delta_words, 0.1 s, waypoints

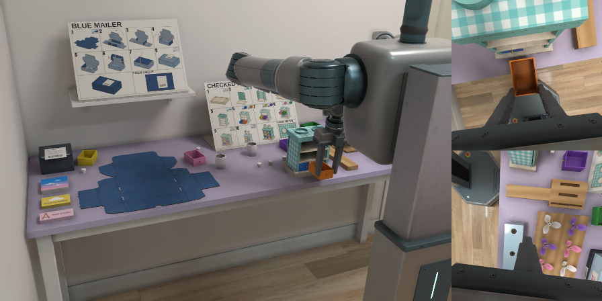R 612 544 1741, 0 100 0, -31 0 95, 0. L 371 698 1451, -4 99 9, 95 1 32, 56. Base. Camera 762, 1 39 92, 100 -1 0

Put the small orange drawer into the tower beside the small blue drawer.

R left 1 tipaway 0 L right 22 down 5 away 11 ccw 2 tipright 1 close 2 B500499500
